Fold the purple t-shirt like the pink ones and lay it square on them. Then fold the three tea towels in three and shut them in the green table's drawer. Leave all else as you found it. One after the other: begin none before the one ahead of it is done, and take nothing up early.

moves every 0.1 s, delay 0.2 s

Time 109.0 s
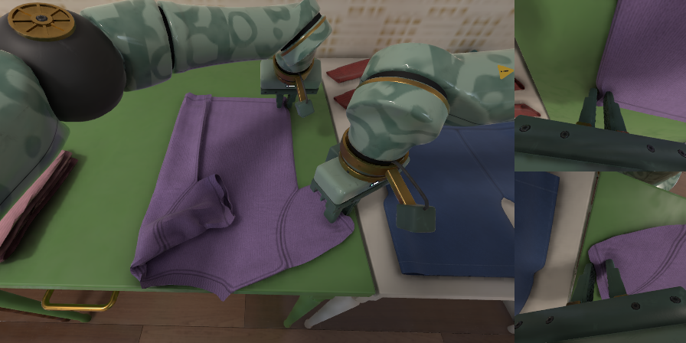C552 R532587296500600500412500453012e604522288 L515587367500590544400500500012e459527299 E500552

R501501500500500499496 L501501500500500500496
hold
hold
hold
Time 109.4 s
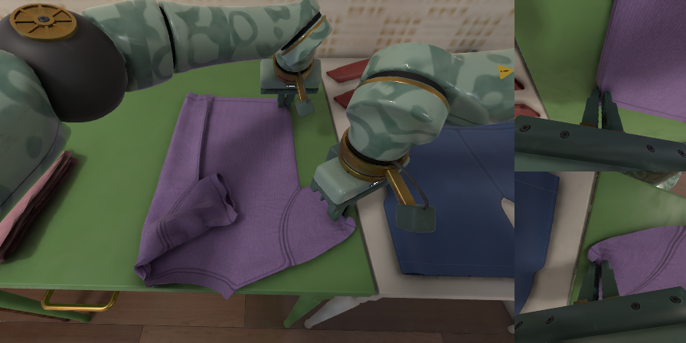C552 R532587296500600500412500453007e604522288 L515587368500590544400500500007e459527299 E500552

R500501500500500500495 L500501499500500500495
hold
hold
hold
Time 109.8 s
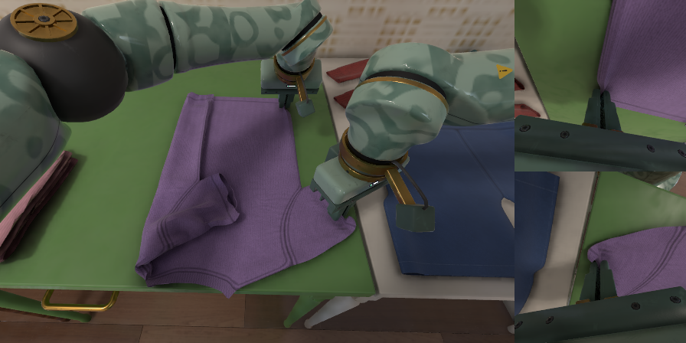C552 R532587296500600500412500453003e604522288 L515587367500590544400500500003e459527299 E500552

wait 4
R494495500500503500500 L500500500
R488488500500506500500
R485484500500506500500 L499499500500501499500
R485484499500506500500 L499498499500501498500
R484485499500507500500 L499498500500500498500
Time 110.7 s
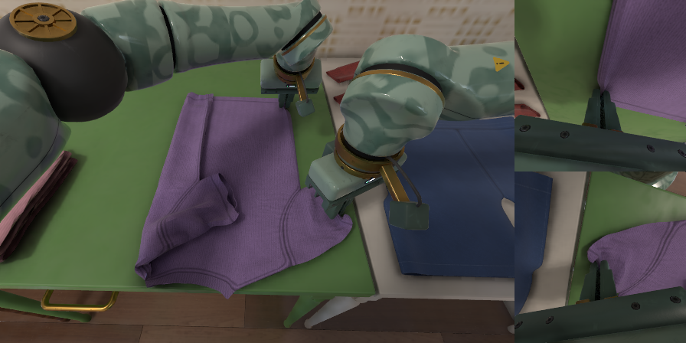C552 R530584296500600500410500457003e602521289 L515587367500590544400500500003e459526299 E500552

R484485500501507500500 L499497500500500498500e493503501
R485485500501506500500 L499496499500500498500
R485486499500506500500 L498496499500501498500
R484486499500507500500 L498496500500501497500
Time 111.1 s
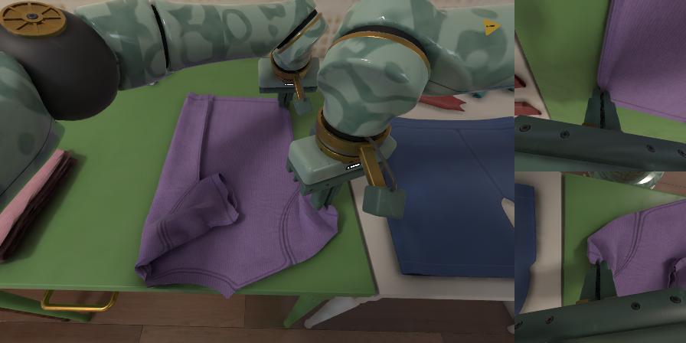C552 R524578296500600500406500465003e595517292 L515586367502590544400502500003e456527300 E500552

R485486500500507500500 L498495500500501497500
R485485500500506500500 L496494499500500497500
R484485499500506499500 L493492499500500496500
R484484499500506499500 L490490500500501495500
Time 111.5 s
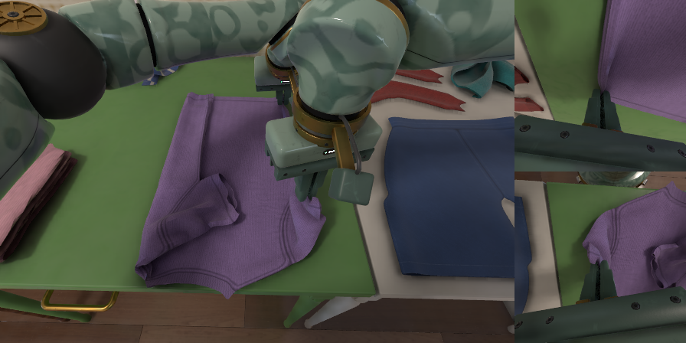C552 R516571296500600500403500475003e589514294 L514585367507590544400507502003e453526300 E500552

R484483500500506499500 L487488500499502494500
R484484500500506498500 L485487499499502494500
R484485499500506498500 L483487499499502493500
R484486499501507498500 L483488500499502493500
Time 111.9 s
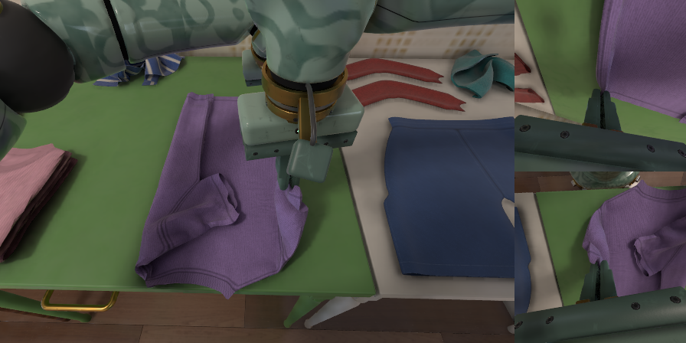C552 R509564296501600500401501484003e581509295 L510581367514589543401514503003e444525301 E500552

R484488499501507498500 L483490500499502493500
R484491500501507498500 L484492500499502493500
R484494500501507498500 L485495500499502493500
R484499499501507498500 L487499499499501493500
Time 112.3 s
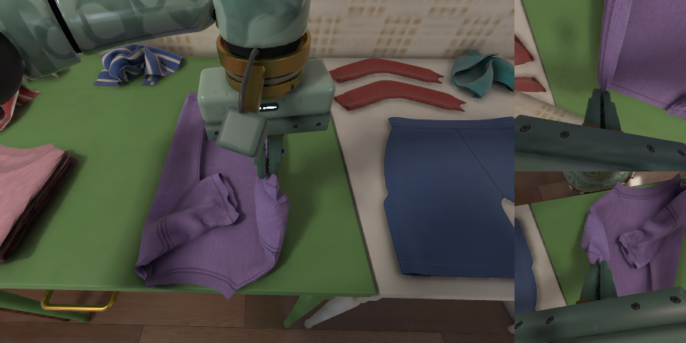C552 R502559296505600500400505494003e572504295 L502576367524588542403524505003e432524301 E500552

R485503499500507498500 L488503499499501494500
R485506500500508498500 L488506500499502494500
R485509500501508498500 L487508500498502493500
R484512499502508498500 L488510500498502493500
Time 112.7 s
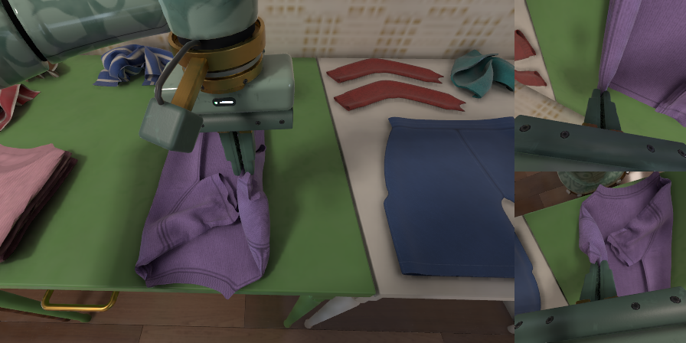C552 R495558296508600500400508505003e563503295 L496576367533585540406534507003e422527299 E500552

R484513499502508498500 L490510500499502494500
R485513500501508498500 L492508500500501495500
R485514500501508498500 L493507499500500496500
R485514499501508498500 L495505500500500497500
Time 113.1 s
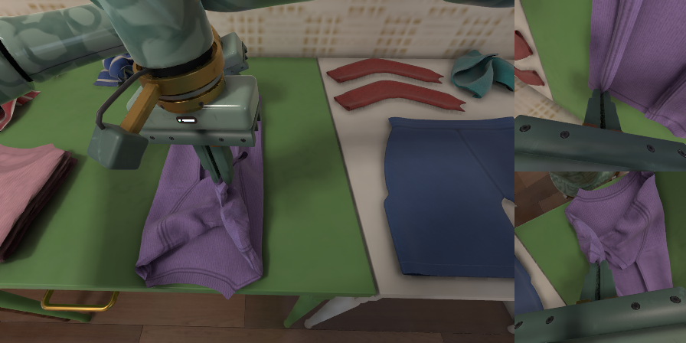C552 R488563296512599500402512517003e555505296 L491580367543583536410543509003e415533298 E500552

R485513499501507498500 L498504499500501498500
R485513500502507498500 L498502499
R485514499502507498500 L498502500500500499500
R485515499501507498500 L498502500500500498500
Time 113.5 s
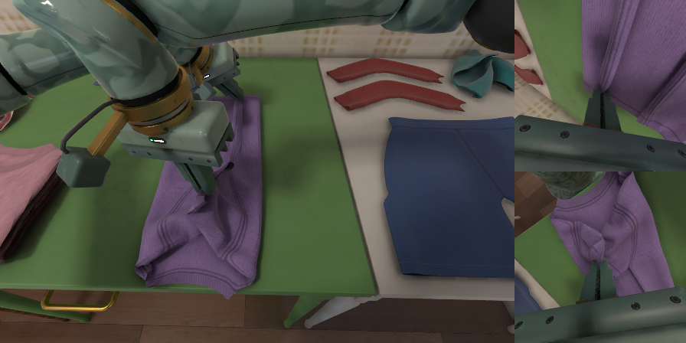C552 R482568296515599500405514527003e546509296 L489583367547581536412547509003e412537297 E500552

R485516499501507498500
R484517500502506498500 L499501499
R485516499502506498500
R491509499
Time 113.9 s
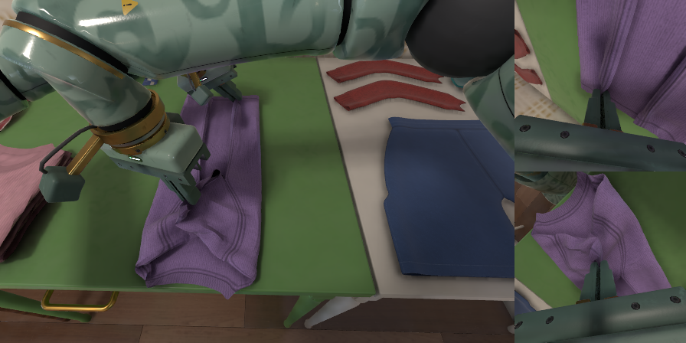C552 R475576296519598500409518539003e537513295 L488584367548580536413548509003e411538296 E500552

hold
hold
hold
hold
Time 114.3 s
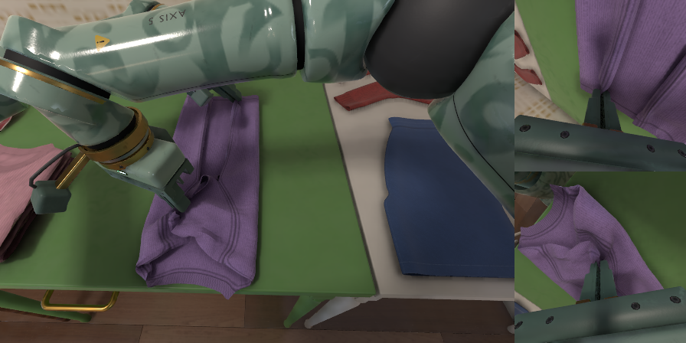C552 R471581296521598500412519544003e531516293 L488584367548580536413548509003e411538296 E500552

hold
R500499500500500500510 L500498499500500499510
R499499500500500500517 L499497499500500499515
R498498499 L497497500
R497497499 L497497500500500500503
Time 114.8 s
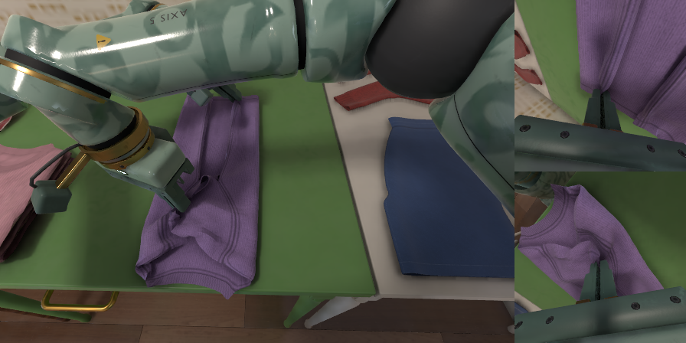C552 R471580296520598500412518543013e531516293 L488584367549580536413549509011e411538296 E500552

R494497500 L495496499
R491497501500500500504 L494495499
R491497501 L492495500
R493496502 L492494499500500500503
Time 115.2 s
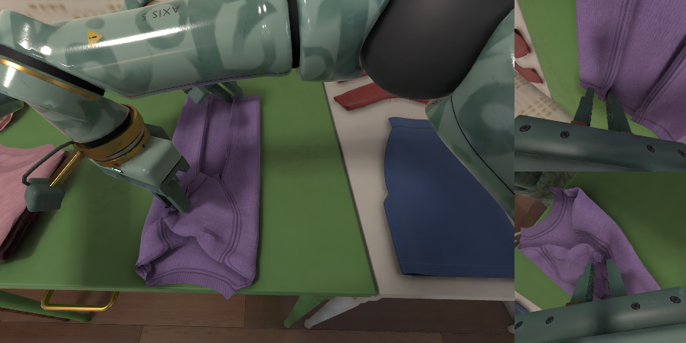C552 R470580296521598500412518543020e530516293 L487583367549580536413549509021e410538295 E500552

R498493502500501501500 L492491498498499500500
R503489502501502503500 L491488497496497500500
R509484503501503505500 L491484496493494500500
R513482502501505506503e527497510 L491481494490492499503
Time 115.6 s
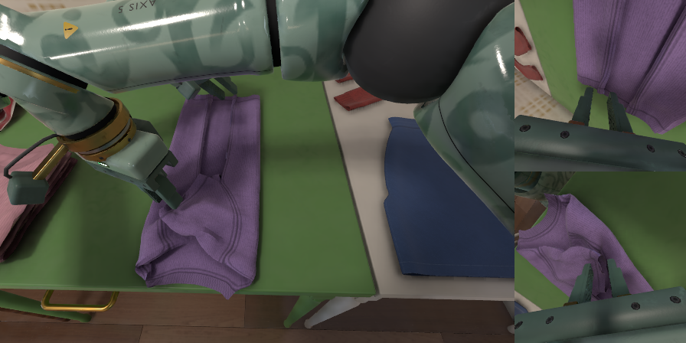C552 R466578297520598500412518544024e527515291 L483580367549580535413549508024e408536295 E500552

R517480502501506508500e534496511 L491480493489490499500
R519481503500506509500e536496510 L492481492488489499500
R520483504500507508500e535497508 L493483492488489499500
R521486504500507508500e535500507 L494486492489490499500
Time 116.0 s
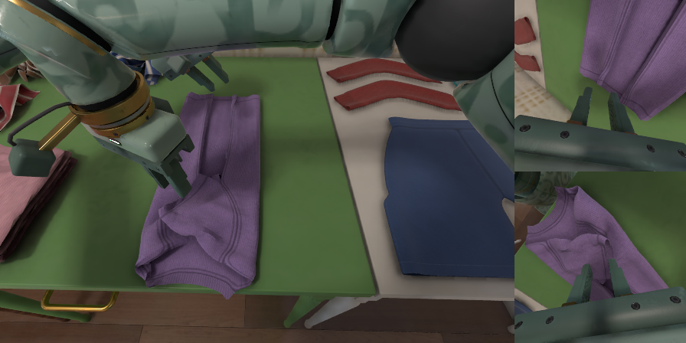C552 R472570298511599500414509550027e538512295 L479573365546584530414550491027e407531294 E500552

R522489506500507507500e535503506 L496490493489490499500
R524491507500507507500 L497491493490491499503
R527493509500507506500 L497493493491491499500
R531494512499508506503 L497493493492491499500
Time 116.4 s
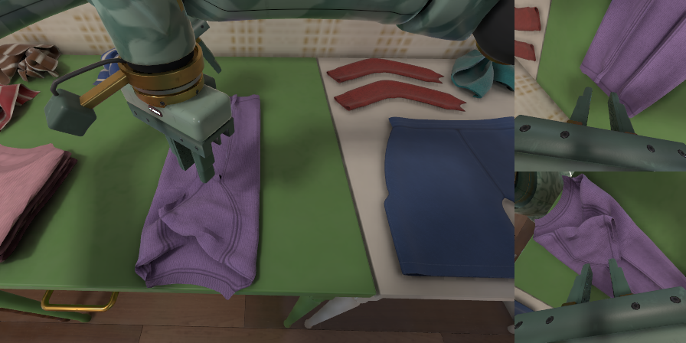C552 R481564301498600500419498559027e554512298 L476566362543587523418548469027e407526294 E500552

R534494514499509506500 L497493492492491499500
R537494515499509506500 L497494492491491499500
R538495516498509506500 L498496492491491500500
R541496518498509506500 L499496492492490500500
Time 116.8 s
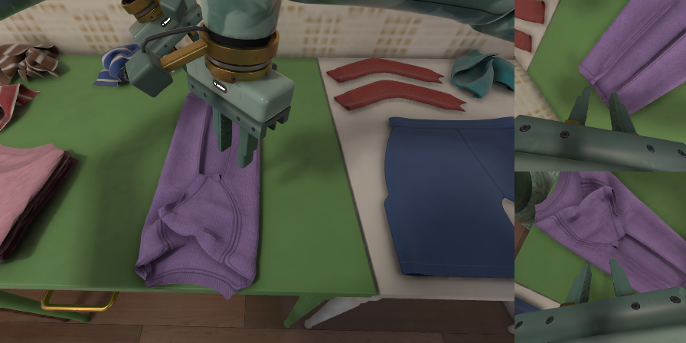C552 R492562305489599500426492567030e573515298 L475564360542589518424545454030e407523293 E500552

R544497519498510505500 L499497493493490499500
R542498518498510505500 L499498493493492499500
R526499511499506503500 L500499495495495499500
hold
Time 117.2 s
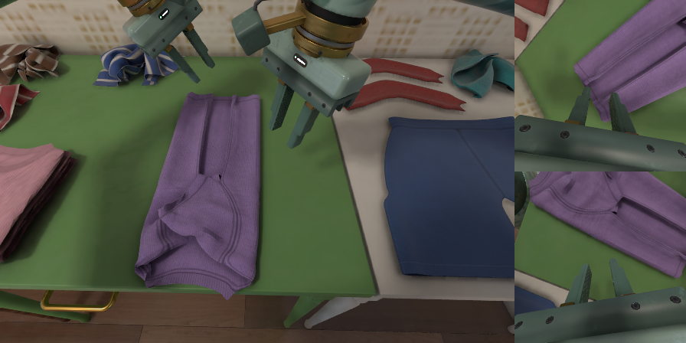C552 R512559314479598500439487578030e592519294 L474562356541591512434538436030e407522293 E500552

R499499500 L499499499500500500500
L499499499
B500501500
B500510500
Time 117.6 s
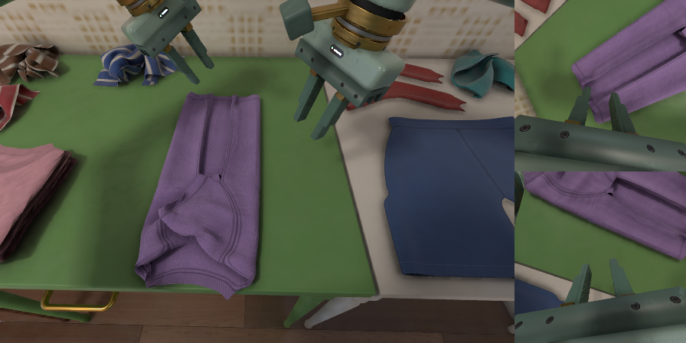C552 R519559317476597500444486582030e599520291 L474562355541591510437536431030e407522293 E500552

B500524499
B500537499
B500543499
B500540499
